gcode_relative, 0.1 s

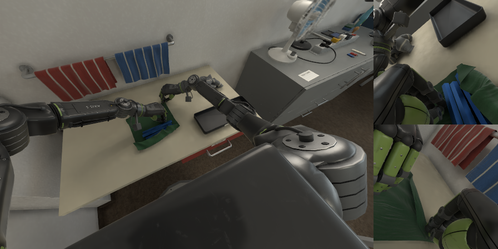R 612 -135 794, 21 37 -90, 44 79 43, 0, tips 15 48 122, 23 52 126, 5 47 124, -12 47 122, -28 48 110. L 483 -82 798, 2 -21 -98, -6 98 -21, 0, tips 15 -44 122, 22 -52 126, 4 -49 125, -12 -51 122, -27 -53 109. Base. Head -26 57. Camera 86 -31 1349, 48 -23 -84, -44 -90 0

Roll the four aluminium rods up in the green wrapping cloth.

T1 G91 G1 X0.3 Y-0.8 Z7.3 A-0.4 B0.2 C0.3 S0.0
T1 M100 (thumb) -0.7 -11.1 3.9
T1 M100 (index) 1.0 8.5 3.0
T1 M100 (middle) -0.6 6.5 1.8
T1 M100 (ring) -0.5 5.0 0.5
T1 M100 (little) -1.5 7.0 1.0
T2 G91 G1 X1.9 Y0.1 Z6.4
T2 M100 (thumb) -0.5 7.8 1.1
T2 M100 (index) 0.7 -7.2 1.4
T2 M100 (middle) -0.2 -6.4 0.5
T2 M100 (ring) 0.0 -4.5 0.5
T2 M100 (little) -1.0 -6.0 0.5
